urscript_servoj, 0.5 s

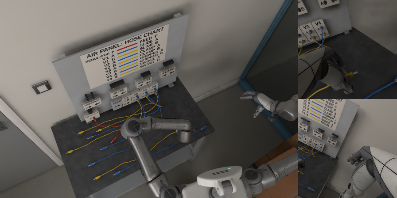R joints 63 96 -11 108 -71 81 -152, 455 -299 396, 16 24 -96, 94 27 23, 104, tips 9 -10 133, 25 112 135, 6 113 135, -11 113 131. L joints 99 44 -89 121 -124 74 -51, 532 -4 38, 7 -34 -94, -96 -27 2, 0, tips 18 -40 122, 20 -62 122, 7 -49 67, -11 -47 60. Torso joints 528. Base. Camera -90 383 1598, 49 -11 -87, -17 -98 2
servoj([1.1019, 1.6789, -0.1891, 1.8778, -1.2391, 1.4158, -2.6528]) # right
rq_move(0) # right
set_thumb([0.009, -0.010, 0.133]) # right
set_index([0.025, 0.112, 0.135]) # right
set_middle([0.006, 0.113, 0.135]) # right
set_ring([-0.011, 0.113, 0.131]) # right
servoj([1.7311, 0.7755, -1.5482, 2.1066, -2.1590, 1.2861, -0.8899]) # left
rq_move(255) # left
set_thumb([0.018, -0.040, 0.122]) # left
set_index([0.020, -0.062, 0.122]) # left
set_middle([0.007, -0.049, 0.067]) # left
set_ring([-0.011, -0.047, 0.060]) # left
set_torso([0.528])
set_base([0.000, 0.000, 0.0000])

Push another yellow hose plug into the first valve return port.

servoj([1.1034, 1.6778, -0.1905, 1.8767, -1.2400, 1.4168, -2.6532]) # right
set_middle([0.007, 0.113, 0.135]) # right
servoj([1.8080, 0.9336, -1.4949, 2.0875, -1.9414, 1.3991, -0.7860]) # left
set_thumb([0.018, -0.051, 0.117]) # left
set_index([0.021, -0.052, 0.117]) # left
set_middle([0.007, -0.049, 0.068]) # left
set_ring([-0.011, -0.046, 0.060]) # left
